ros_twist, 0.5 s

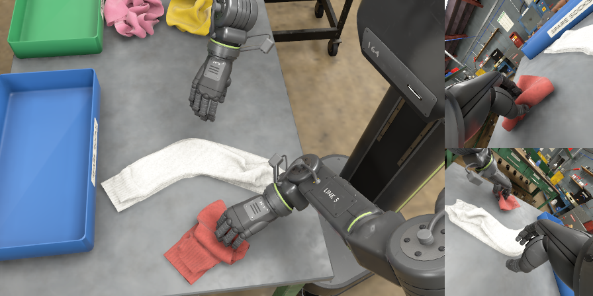R 408 -164 922, 0 0 -100, 79 61 0, 40, tips 13 13 104, 17 66 105, 4 66 106, -10 66 102, -23 68 92. L 498 65 841, 38 -2 -92, -92 3 -38, 12, tips 13 -26 105, 18 -51 107, 3 -50 105, -11 -46 103, -23 -44 92. Base. Camera 660 309 1626, -26 -46 -85, -89 46 3

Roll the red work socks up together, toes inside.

right_twist: {linear: {x: 0.001, y: 0.000, z: 0.000}, angular: {x: 0.00, y: 0.00, z: 0.00}}
right_gripper: {position: 0.040}
right_thumb: {thumb_x: 0.000, thumb_y: 0.000, thumb_z: 0.000}
right_index: {index_x: 0.000, index_y: 0.000, index_z: 0.000}
right_middle: {middle_x: 0.000, middle_y: 0.000, middle_z: 0.000}
right_ring: {ring_x: 0.000, ring_y: 0.000, ring_z: 0.000}
right_little: {little_x: 0.000, little_y: 0.000, little_z: 0.000}
left_twist: {linear: {x: -0.002, y: -0.002, z: 0.030}, angular: {x: 0.01, y: 0.35, z: 0.04}}
left_gripper: {position: 0.000}
left_thumb: {thumb_x: 0.000, thumb_y: -0.002, thumb_z: -0.001}
left_index: {index_x: 0.000, index_y: 0.000, index_z: 0.000}
left_middle: {middle_x: 0.000, middle_y: 0.000, middle_z: 0.000}
left_ring: {ring_x: 0.000, ring_y: 0.000, ring_z: 0.000}
left_little: {little_x: 0.000, little_y: 0.000, little_z: 0.000}
cmd_vel: {linear: {x: 0.000, y: 0.000}, angular: {z: 0.000}}
